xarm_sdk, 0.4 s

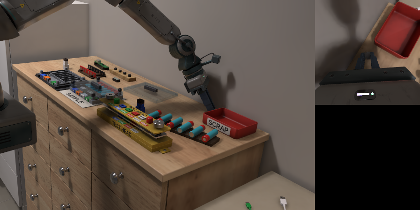R 713 -263 919, 28 -45 -85, -85 -53 0, 17. Base. Camera -175 -923 1336, 65 67 -36, 74 -67 7
arm.set_servo_cartesian([713.1, -263.1, 918.7, -180.0, -31.8, -58.1])
arm.set_gripper_position(130)
base.move(0.0, 0.0, 0.0)

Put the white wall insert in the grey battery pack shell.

arm.set_servo_cartesian([708.3, -255.2, 954.9, -180.9, -31.3, -55.4])
arm.set_gripper_position(0)
